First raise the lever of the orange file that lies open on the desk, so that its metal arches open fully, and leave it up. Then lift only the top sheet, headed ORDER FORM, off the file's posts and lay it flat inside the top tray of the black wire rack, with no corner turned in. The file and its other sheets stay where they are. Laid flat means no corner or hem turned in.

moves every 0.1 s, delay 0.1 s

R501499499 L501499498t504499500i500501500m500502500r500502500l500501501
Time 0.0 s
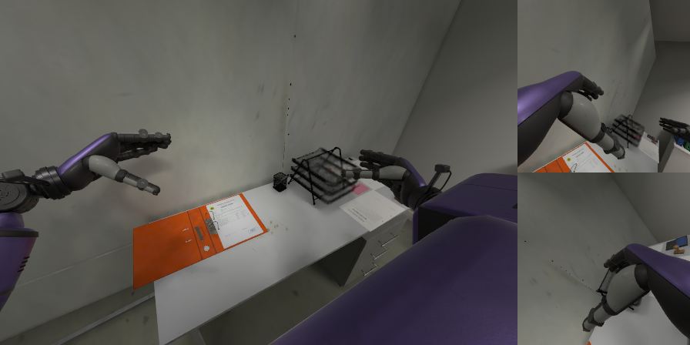C535 R599607418426517566567502574168t526482716i537682718m507683719r478684713l451681680e628669244 L418588389591536523506543410168t526518716i537318718m507317719r478316713l451319680e353644240

Lt496501499i501496498m500511501r499511502l497508505
R501500498 Lt493483503i502511503m499511501r497511502l497509505
Lt491472504i503511503m497510501r495511502l497509505
Lt496473504m498511500r496511502l497510504
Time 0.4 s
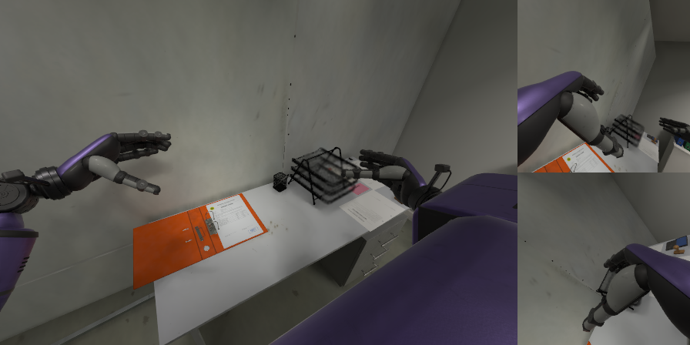C535 R599607418426517566567502574168t526482716i537682718m507683719r478684713l451681680e628669244 L418588389591536523506543410150t521503719i539326721m506328720r475328715l448328685e353644240

Lt501474502i501511502m500511500r496511501l497510504
Lt503476501i500511502m502511500r496511501l498510504
Lt504477501i500511502m502511500r498511501l498510503
Lt503483500i499511502m501511500r500511501l498510503
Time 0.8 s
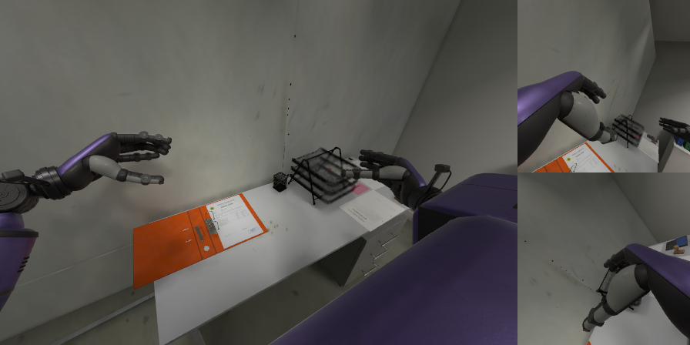C535 R599607418426517566567502574168t526482716i537682718m507683719r478684713l451681680e628669244 L418588389591536523506543410105t522471721i540339723m506342720r470342716l446346692e353644240

Lt502489499i499511501m500511499r501511500l499510503
Lt501494499i499511501m500511499r501511500l499510502
Lt501495499i499511501m500511499r501511500l499510502
Lt501494499i499511500m501511498r501511499l499510502
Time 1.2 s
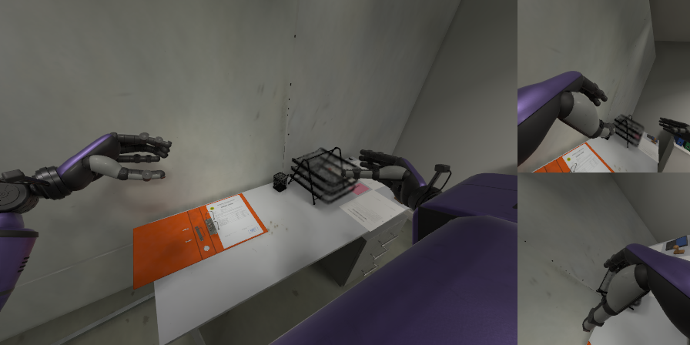C535 R599607418426517565567502574168t526482716i537682718m507683719r478684713l451681680e628669244 L418588389591536523506543410081t525460720i539351724m507355719r471354717l445360696e353644240

Lt501494499i499511500m501510498r502511499l500510501
Lt500494499i500511500m500510498r502511499l500510501
Lt500495499i500511500m500510498r502510498l500510501
L501498498t501495498i500511499m500510497r501510498l501510500
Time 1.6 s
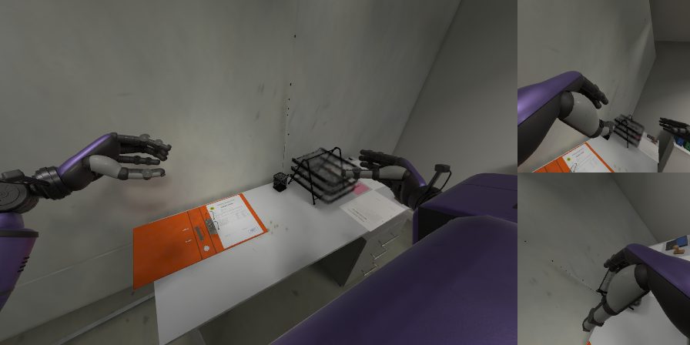C535 R599607418426517565567502574168t526482716i537682718m507683719r478684713l451681680e628669244 L418588389591536523506543410057t525452719i538367725m507370717r474370715l444374698e353644240

Li499508499m500510497r501510498l502509500
L501498498i499506499m500510497r501510498l504509500
Li499505499m500510496r501510497l504509499
Li500504499m501510496r502510497l504509499
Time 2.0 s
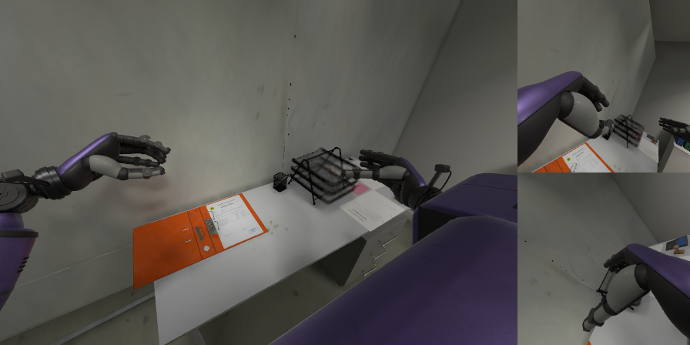C535 R599607418426517565567502574168t526482716i537682718m507683719r478684713l451681680e628669244 L418588389590536523506543410043t526449717i537377723m507383712r475383712l448387698e353644239

L501501499500500501500i500504499m501509496r502510497l504509499
L505508499501500504500i500503499m500509496r502510497l504509499
L511518499503501507500i500503499m500509496r501510496l504509498
L518529499505501510500i500503499m500509495r501510496l503509498
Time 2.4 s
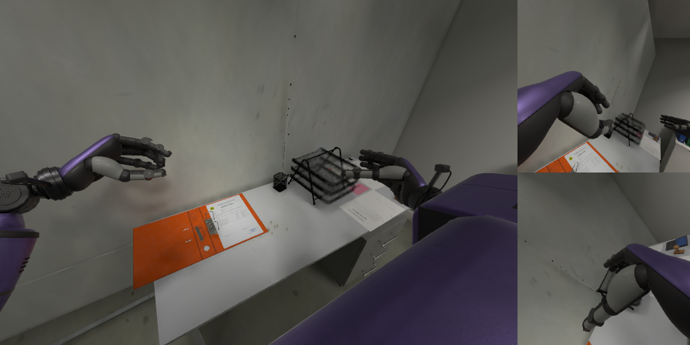C535 R599607418426517566567502574168t526482716i537682718m507683719r478684713l451681680e628669244 L420592389588541523503545411034t526449717i537382722m508395707r477396708l453399696e353644239

L522538499505501514500i500503499m500509495r501509496l503509498
L526546499506501517500i500503499m500509495r501509496l503509498
L527551499507501519500i500503499m500508495r501509495l504508497
L528554500507501520500m501508495r501509495l504508497
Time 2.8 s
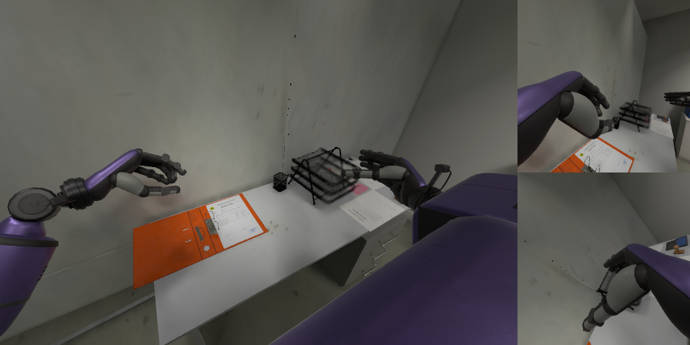C535 R599607418426517566567502574168t526482716i537682718m507683719r478684713l451681680e628669244 L430614389576559527489552415027t526449717i537385721m508407701r479408702l457411693e355647237

L526554501507502521500i500502498m501508494r501509495l504508497
L524554502507502521500i500501499m500508494r501508495l503508497
L522554503508502521500m500508494r501508495l503507497
L520552504508502522500m500507494r501508494l502505498
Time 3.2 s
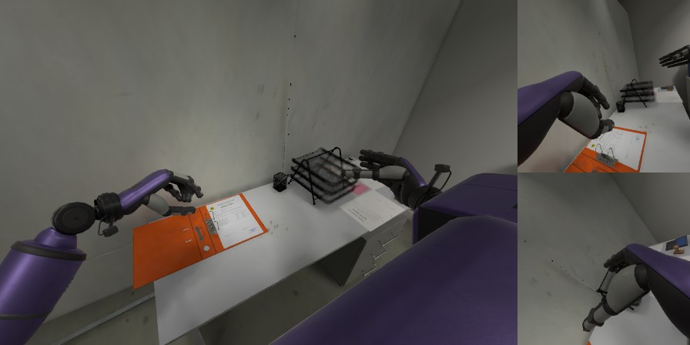C535 R599607418426517566567502574168t526482716i537682718m507683719r478684713l451681680e628669244 L439640391554577533469555422021t527449717i537387719m508417693r480419696l461421689e358650235

L518550505508501522500m500507494r501508494l502504498
L516548506508501522500m500507493r502508494
L514547506508502522500m500507493r502508494
L512543508508502522500m500507493r501507494l502500499
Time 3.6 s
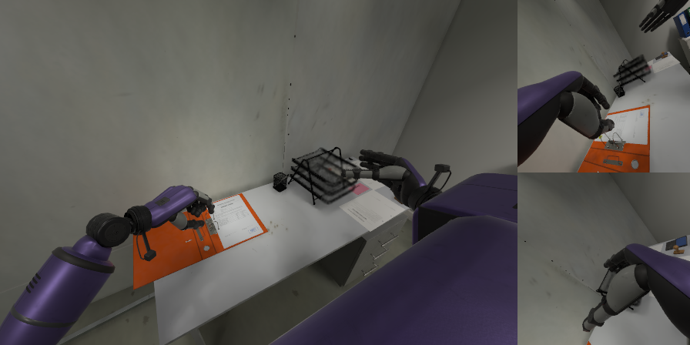C535 R599607418426517566567502574168t526482716i537682718m507683719r478684713l451681680e628669244 L444663395527587542449550430016t527449717i537387719m509426684r482428689l462425687e362652236

L511540508509501522500m500506493r500507494
L511537508509501521500m500506493r501507493l502501499
L510536508508502522500m501506493r501507493l503502498
L509533510508502522500m501506493r501507493
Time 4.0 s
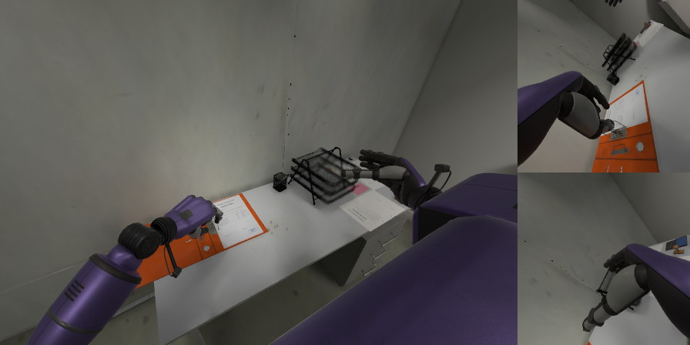C535 R599607418426517566567502574168t526482716i537682718m507683719r478684713l451681680e628669244 L447680400498585552432537437012t527449717i537387719m509434675r483437681l462427686e369656238

L508529510508502521500m501505493r501506493
L508524508507502518500m500505492r501506493l503501498
L506519506506502515500m500505492r501506493l503501498
L504514504505501511500m500505492r501506493l503502498
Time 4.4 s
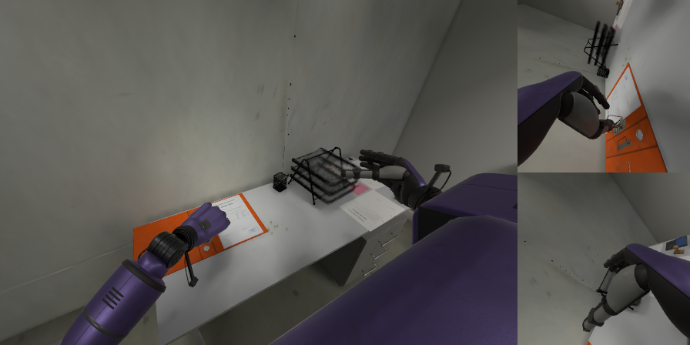C535 R599607418426517566567502574168t526482716i537682718m507683719r478684713l451681680e628669244 L448690405478577560423524441010t527449717i537387719m510440667r484443673l463429683e376658239

L502510503503501507500m500504492r501506493l503502498
L502504501501501503500m500504492r501505493l503502498
Lm500504492r501505492
Lm500504492r501505492l503500498
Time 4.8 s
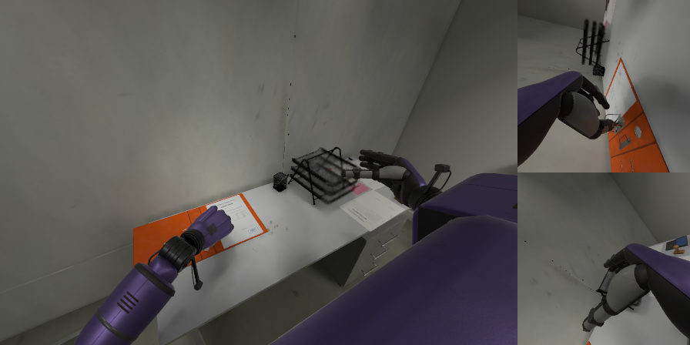C535 R599607418426517565567502574168t526482716i537682718m507683719r478684713l451681680e628669244 L449694406471572563420519443007t527449717i537387719m510445656r485450664l464433680e380660240

Lm500503493r501505492l503500498
L500501500m500501494r500504493l503501498
L499508504m500500496r500503494l504501498
L498514509m500500496r500501495l504502497
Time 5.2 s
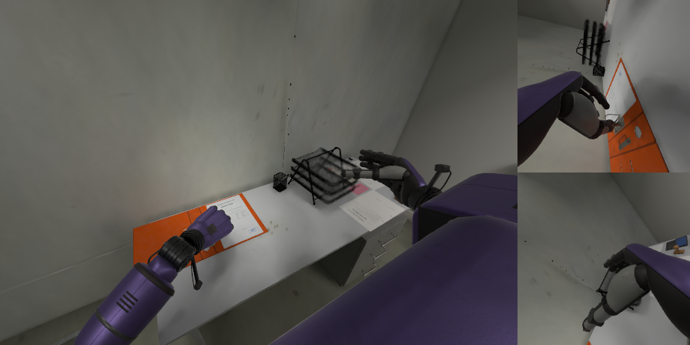C535 R599607418426517566567502574168t526482716i537682718m507683719r478684713l451681680e628669244 L448695407472572563420519443006t527449717i537387719m510447648r485455655l464435678e380659240

L496518512m500500496r500500496
L496518511501501500500m500499496r500500497l504501497
L497517508m500499497r500499497l504502497
L498514505m500499497r500499497l504502497
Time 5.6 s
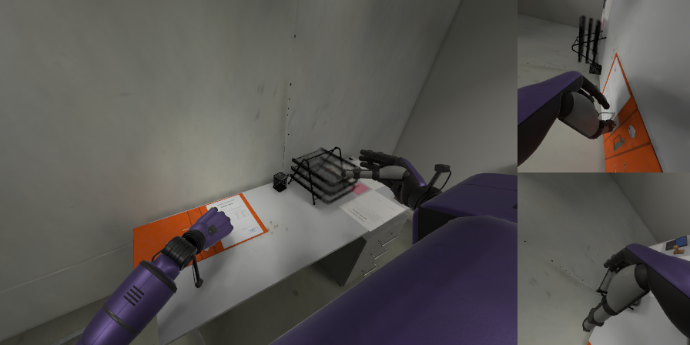C535 R599607418426517566567502574168t526482716i537682718m507683719r478684713l451681680e628669244 L447704413472572563420519443006t527449717i537387719m510447643r485456649l465436675e382658243

L498511503m500499497r500499497l504502497
L499509501m500499497r500499497l504502497
L500505500m500499497r500499497l504502497
Lm500499497r500499497l504502497
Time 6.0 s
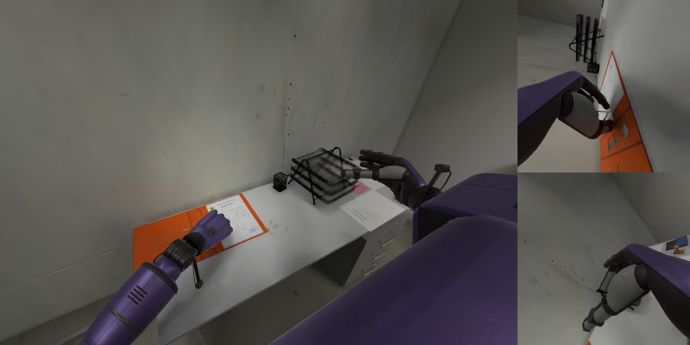C535 R599607418426517565567502574168t526482716i537682718m507683719r478684713l451681680e628669244 L446708414472572564420519443007t526449717i537387719m510445640r486455645l465438673e382659243

Lt501500501m500499497r499499497l504502497
Lm500499497r499499497l504502497
Lt502502501i501505500m500498497r500499497l504502497
Lt502494500i501511497r500499498l504502497
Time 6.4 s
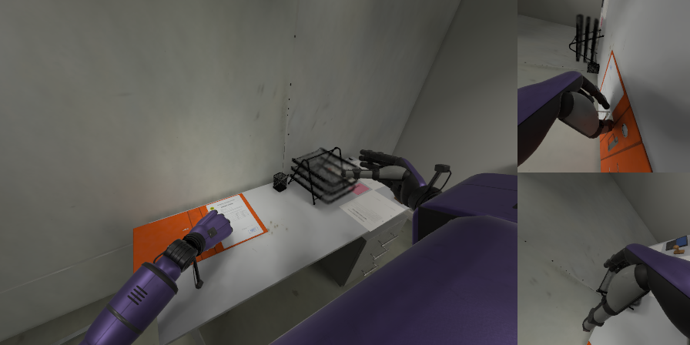C535 R599607418426517566567502574168t526482716i537682718m507683719r478684713l451681680e628669244 L446707414472572564420519443006t526448718i537388719m510444636r485454639l466439671e382659243

Lt500487499m500498497r500499498l504502497
Lt499487499i500510497r500499498l504502497
Li499510496m500499497r500498498l504502497
Lt499493499i499510496m500498497r500498498l504501497
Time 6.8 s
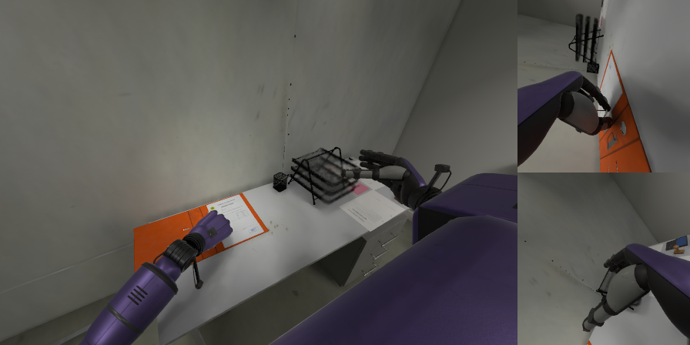C535 R599607418426517566567502574168t526482716i537682718m507683719r478684713l451681680e628669244 L446708414472572564420519443000t525439718i538399716m510442633r486453635l466441669e382659243

Lr499498498l504501497
Lt501495499i500505498m500498497r499499498l504501497
Lt503493499r499499498l504501497
Lt504492499m500498498r500498498l504502497
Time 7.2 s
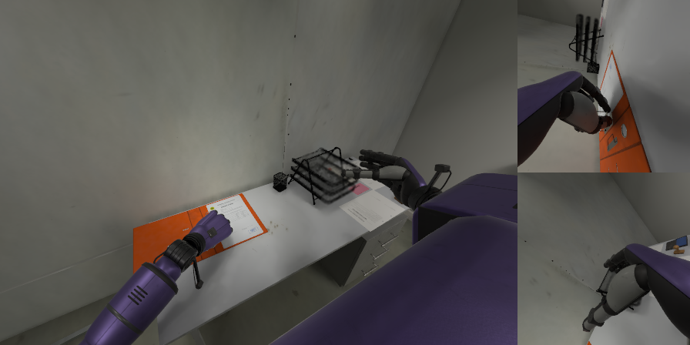C535 R599607418426517566567502574168t526482716i537682718m507683719r478684713l451681680e628669244 L446708414472572564420519443000t525436717i538404714m510439629r485451632l467442667e382659243

Lm500498498r500498498l504501497
Lm500499498r500498498l504501497
Lt502494498i499506498r499498498l504501497
hold
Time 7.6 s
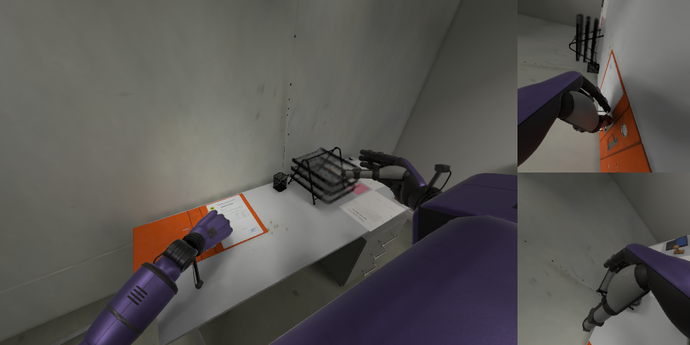C535 R599607418426517566567502574168t526482716i537682718m507683719r478684713l451681680e628669244 L446708414472572564420519443000t526435718i538403715m510438626r485449627l467443664e382659242

hold
hold
L502499499
hold
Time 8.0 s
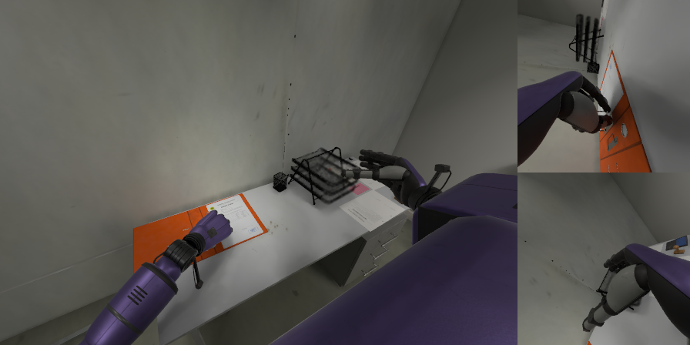C535 R599607418426517566567502574168t526482716i537682718m507683719r478684713l451681680e628669244 L446708414472572564420519443000t526435718i537404715m510438626r484448626l467443664e382659243

hold
hold
L501496499
L501492499
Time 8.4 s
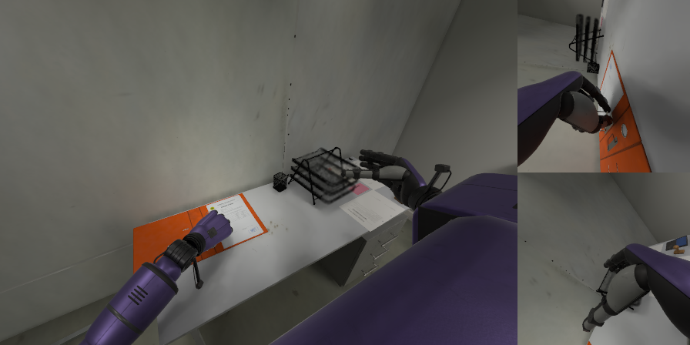C535 R599607418426517566567502574168t526482716i537682718m507683719r478684713l451681680e628669244 L446708414472572564420519443000t526436718i537403715m510438626r484448626l467443664e382659243

L501488500
L500485500
L500484501
L499484502
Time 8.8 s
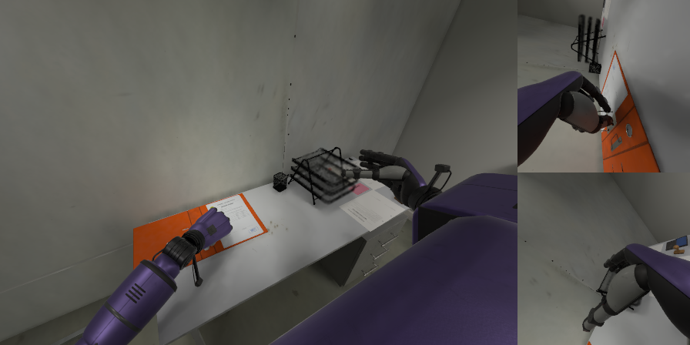C535 R599607418426517565567502574168t526482716i537682718m507683719r478684713l451681680e628669244 L446702415472572564420519443000t527436718i537403715m510438626r484448626l467443664e381658244

L499488502
L500492501
Lt500498499r500498497l503501497
hold
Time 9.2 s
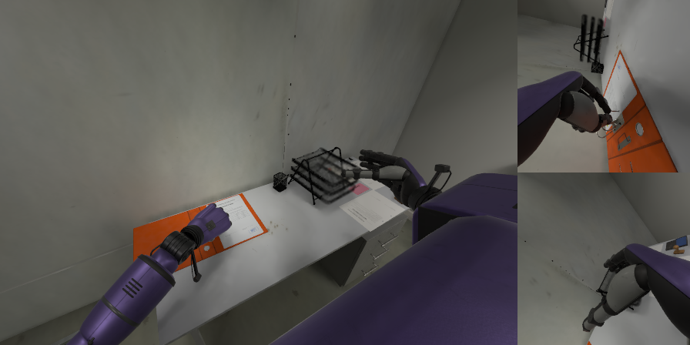C535 R599607418426517566567502574168t526482716i537682718m507683719r478684713l451681680e628669244 L445699416472572564420519443000t528430716i537408713m510438626r484448626l467443664e380656245

Ll504501497
Lt500499500r500498498l504501497
Lt500513502i499505500r500498498l504501497
L500499499r499498498l503501497
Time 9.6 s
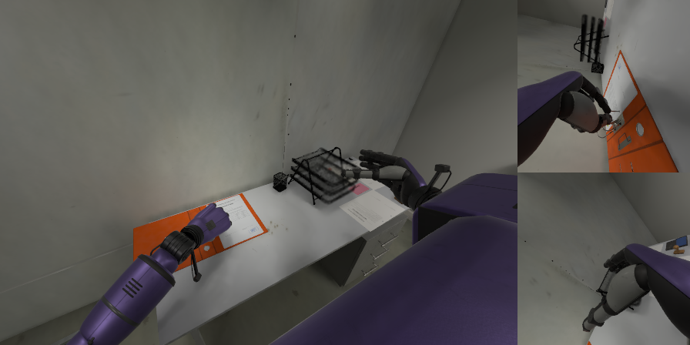C535 R599607418426517566567502574168t526482716i537682718m507683719r478684713l451681680e628669244 L445699416472572564420519443000t527431716i537408713m510438626r485445621l468444661e380656246

Lt500512501i499505500r499498498l503501497
Lt499513501i500500501r499498498l503501497
L501499499t499513501i500498502r500498498l503501497
Lt499509500i500497502r500499499l503501497
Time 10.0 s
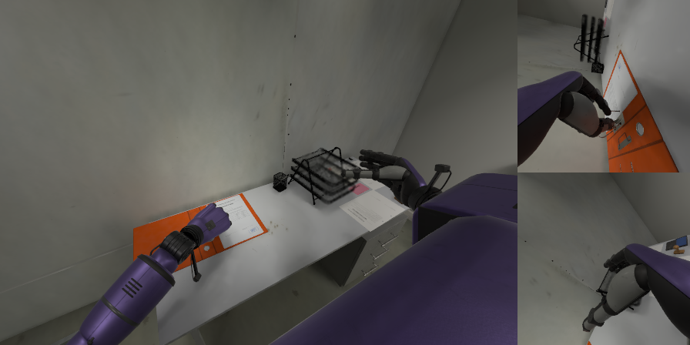C535 R599607418426517566567502574168t526482716i537682718m507683719r478684713l451681680e628669244 L445699416472572564420519443000t526451718i536412714m510438626r484443617l468446658e380656246

Li500497502l503501497
Lt499503500i500497502l503501497
Lt500501500i501497502l503501497
Lt500499500i501497502l503501497
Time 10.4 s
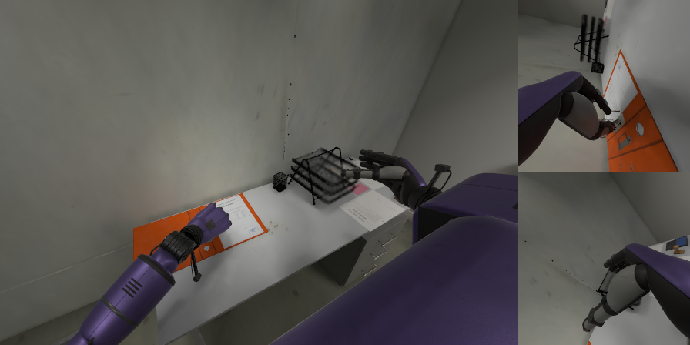C535 R599607418426517566567502574168t526482716i537682718m507683719r478684713l451681680e628669244 L445699416472572564420519443006t526455718i536408717m510438626r484442616l468446656e380656246

Li500497502l503501497
Li500496502l503501497
Ll503501497
R499500499t500504501i500496501m500496500r500496500l500497502 L502498498l503501497
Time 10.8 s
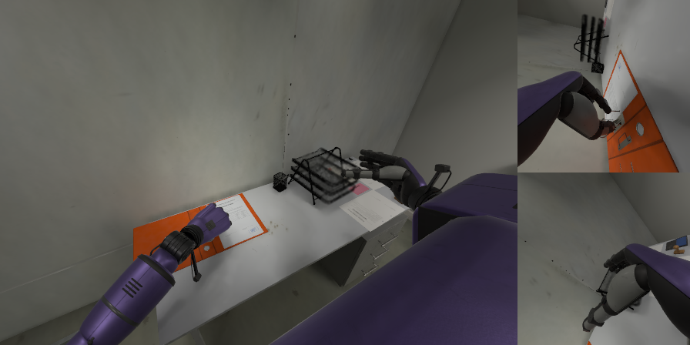C535 R599607418426517566567502574168t526482716i537682718m507683719r478684713l451681680e628669244 L445699416472572564420519443007t526454718i537404719m510438626r484442616l468447655e380656246

R492505499500499499500t500511501i500488501m500488500r500488500l500491505 L505494490l503501497
R484512500500498498500t500511501i500487501m500488500r500488500 L509487481l503501497
R474519500500497497500t500513500i500489500m500488500r500488500l501493504e498502506 L510479471500499500500l503501497
R465525501500496495500t500512500i500489500m500488500r500488500l501492504e504499504 L505474465l504500497
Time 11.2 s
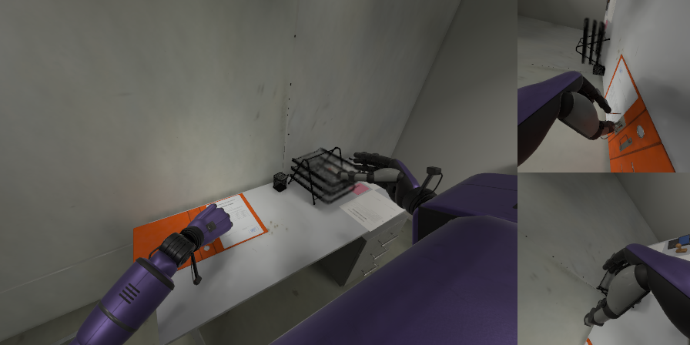C535 R592613418425520563564500576148t526495718i537668720m507670719r478671713l451672685e628669242 L448693408473572564420520443007t526454718i537403719m510438626r484442616l468447654e379659241

R457531501500496494500t500512500i500489500m500488500r500488500l501490504e494504508 L484470468499496501500l504500497
R452534500499495494500t500513500i500489500m500488500r500488500l500490504e494505510 L461468474499494501500l504500497
R448535499499495494500t500512500i500489500m500488500r500488500e497504512 L449469479498493500500l503501496
R448534496499494493500t500512500i500489500m500488500r500488500l500489502 L446470481498493500500
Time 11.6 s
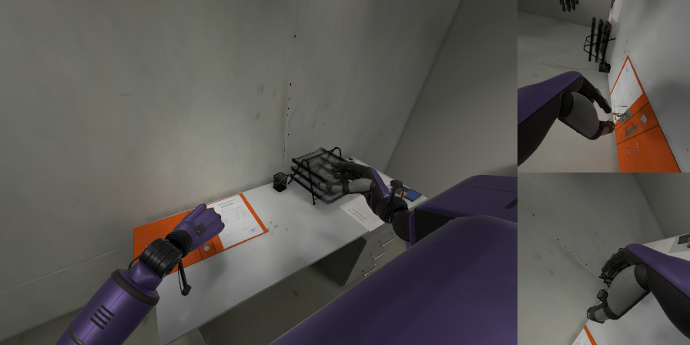C535 R574626419423526559560495580121t526509718i537655720m507656719r478657713l452661689e628668240 L437681397469571563423520439007t526453718i537403719m510438626r484442616l468447653e373660233

R448533493498494493500t500502500i500499500m500496500r500495500l500493501e488508516 L447469482498493501500
R447531492498494494500t500505500i500498500m500499500r500496500l500492501e496505518 L446468482499492501500l504501496e476489492
R447531492498493493500t500501500i500497500m500497500r500497500l500497500 L446469482499492501500e477489492
R448532492498493493500t500504500i500496500m500495500r500496500l500496500e495506523 L447471482498492501500
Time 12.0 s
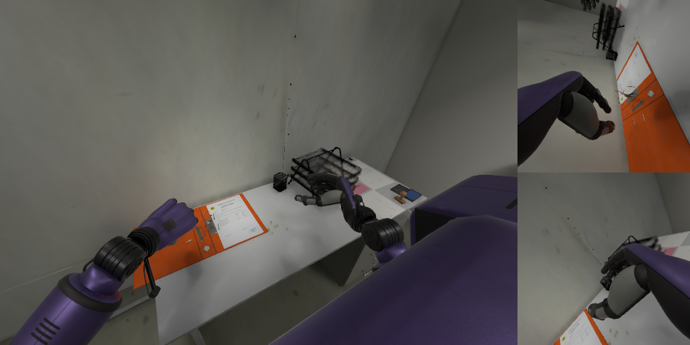C535 R547643416422536552551489585105t526517718i537648720m507649719r478647713l452650691e623670241 L411666388464572560430521432007t526453718i537403719m510438626r484442616l468448650e357655223

R448533493499493493500t500503500i500496500m500495500e497505525 L452473484498493502500l504500496
R449535493499493493500t500507500m500499500e491508525 L460476487499494502500
R450536493498493494500t500515499i500493499m500497499e490509528 L470482490499494502500
R450536494498493494500t500501500i500499500m500499500e496506533 L480488493l504501496
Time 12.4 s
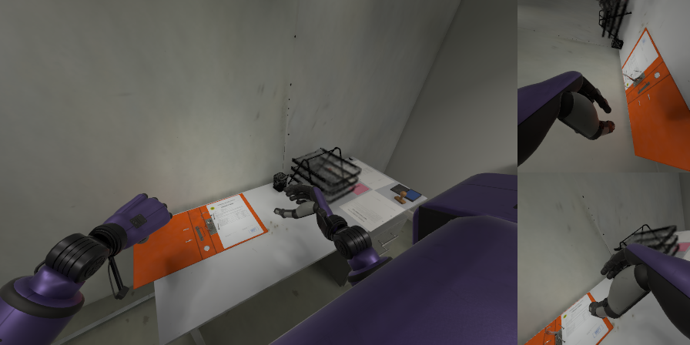C535 R524659413422544545543485589093t527525717i537643719m507644719r478645713l452648691e619672245 L393656382459572556436521426007t526453718i537403719m510438626r484442616l468448648e348650218

R450537495499493493500t500495500e491507533 L489493496499497501500
R451537495499493493500e482509530
R451537494498493493500e488507535 Ll504500496
R452536494498493493500t500499500e491505537
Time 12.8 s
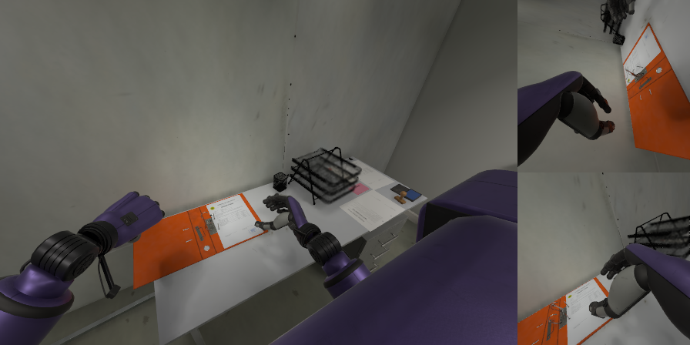C535 R502676411424553537532482593097t526521717i537643720m507643719r478645713l452648691e614675252 L390654381458572555437520425007t526453718i537403719m510438626r484442616l468449646e347650218

R459532495499494494500e485506532
R465527495499495495500e484506527 Ll504500496
R474520495499496496500e493504529
R483513497499497497500e501501530
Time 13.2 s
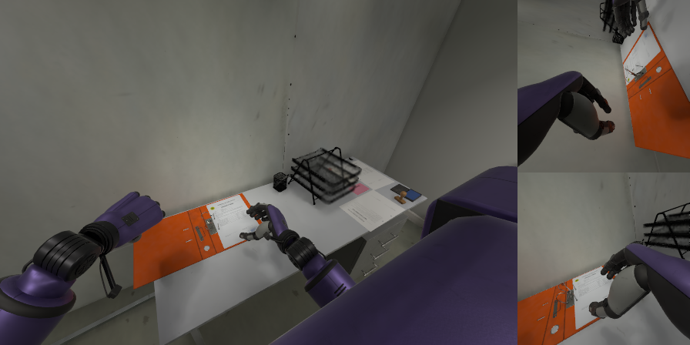C535 R485689409426559531525480595097t526520717i537643720m507643719r478645713l452648691e610677259 L390654381457572554437520425007t526453718i537403719m510438626r484442616l468449643e347650218

R493507498e503500525 Ll503500496
L501499499
hold
Ll504500496
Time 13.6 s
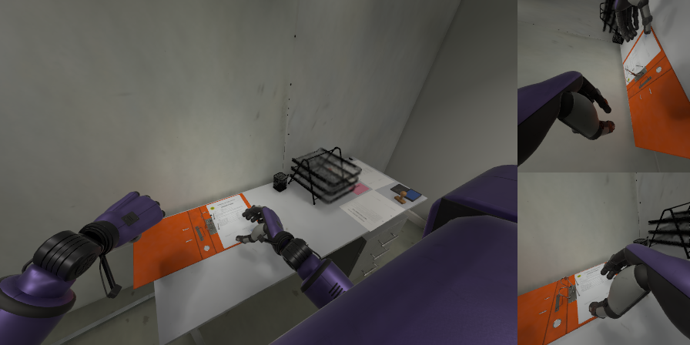C535 R483691409426560530523481595097t526520717i537643720m507643719r478645713l452648691e611677262 L390654381457572554437520425007t526453718i537403719m510438626r484442616l468449640e347650218

hold
hold
R501498499 L500499499l503499497
L500499499
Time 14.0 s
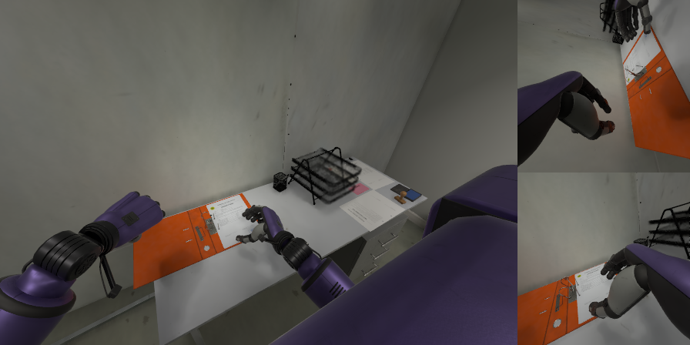C535 R483691409426560530523481595097t526520717i537643720m507643719r478645713l452648691e612677263 L390654381457572554437520425007t526453718i537403719m510438626r484442616l468449637e347650218

Ll503499497
Ll503500496
hold
Ll503499496
R499504500
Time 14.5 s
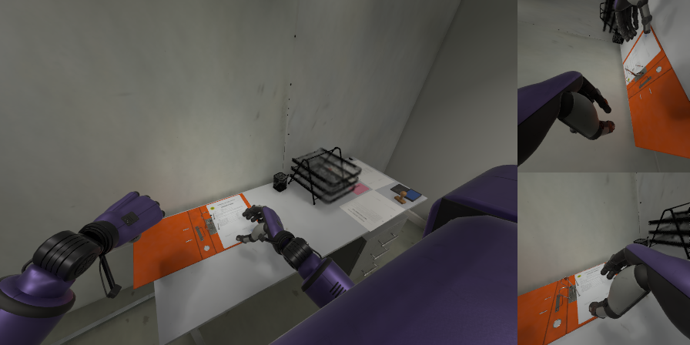C535 R483691409426561530523481595097t526520717i537643720m507643719r478645713l452648691e612677263 L389654381457572554437520425007t526453718i537403719m510438626r484442617l468449633e347650218

R497513503 Ll503499497
R496519505 Ll503499497
R497520506 Ll503499497
R498516504 Ll503499497
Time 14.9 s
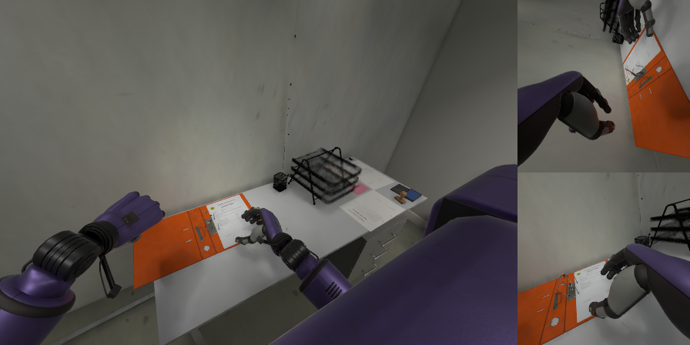C535 R482698411426560529522481596097t526520717i537643720m507643719r478645713l452648691e609677263 L389654381457572554437520425007t526453718i537403719m510438626r484442617l468448630e347650218

R500511500 Ll503499497
R501506499 Ll503499497
Ll503499497
Ll503499497
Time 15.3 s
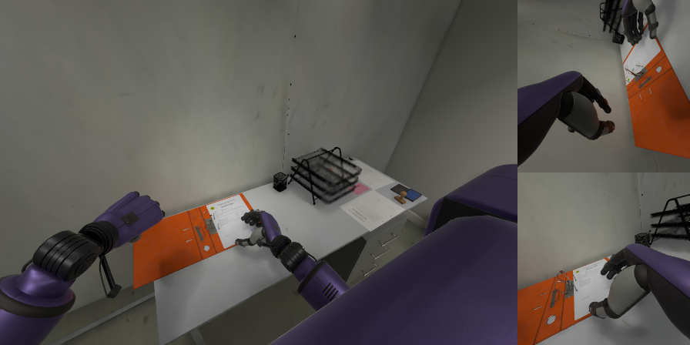C535 R481701412426560530523481595097t526520717i537643720m507643719r478645713l452648691e608677263 L389654381457572554437520425007t526453718i537403719m510438626r484442617l468448627e347650218

Ll503499497
Ll503499497
R500501499 Ll503499497
R500503499 Ll503499497
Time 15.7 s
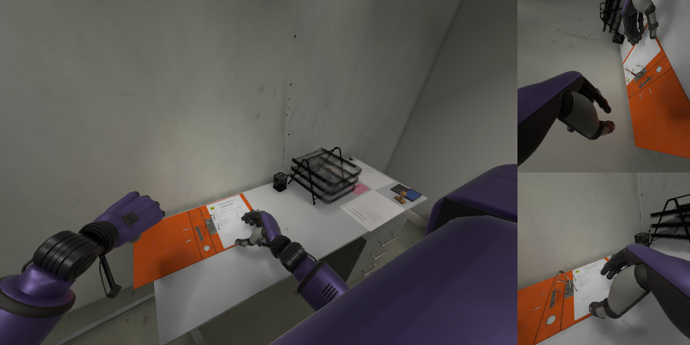C535 R481702412426561530523481595097t526520717i537643720m507643719r478645713l452648691e608678263 L389654381457572554437520425007t526453718i537403719m510438626r484442616l468447625e347650218

R500504499 Ll503499497
R501504499 Ll503499497
Ll503499497
R501501498 Ll503499497
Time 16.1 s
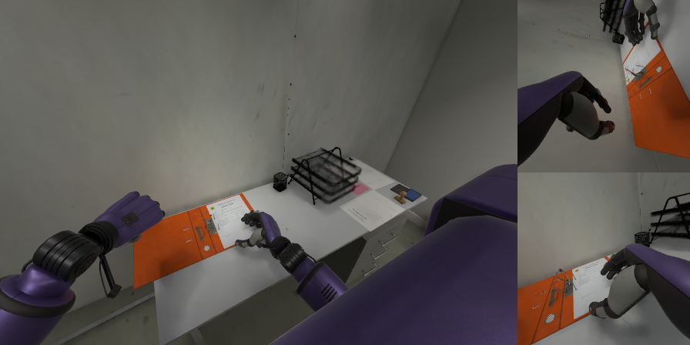C535 R481703412426560530523481595097t526520717i537643720m507643719r478645713l452648691e607678262 L389654381457572554437520425007t526453718i537403719m510438626r484442616l467447623e347650218

Ll503499497
R500500499 Ll503499497
Ll503499497
Ll502499497
R501498499l498499501 Ll502499497
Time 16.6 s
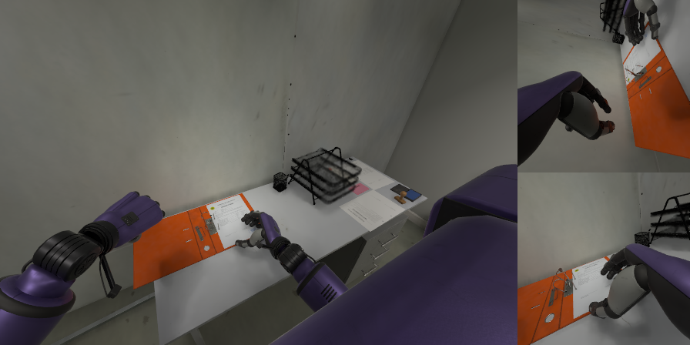C535 R481703412426561530523481595097t526520717i537643720m507643719r478645713l453648691e607678262 L389654381457572554437520425007t526453718i537403719m510438626r484442616l467446621e347650218

R500498499 Ll502499497
R499499498 Ll503499497
R498499498e496501513 Ll503499497
R497499497e499500515 Ll503499497
